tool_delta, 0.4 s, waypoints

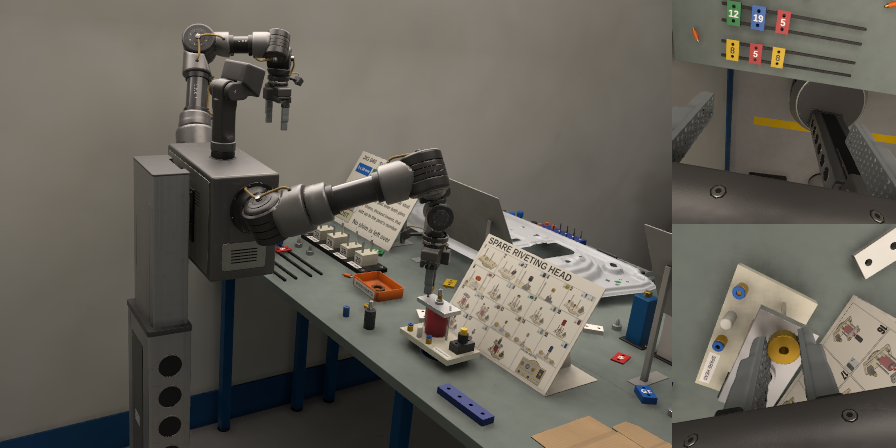R 312 805 1926, 0 100 0, 31 0 95, 24. L -157 499 2482, 0 100 0, 47 0 -88, 110. Base. Camera 961, 2 32 95, 100 -7 0

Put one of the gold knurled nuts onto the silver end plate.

R500500509500500500494 L500500500 B500500500
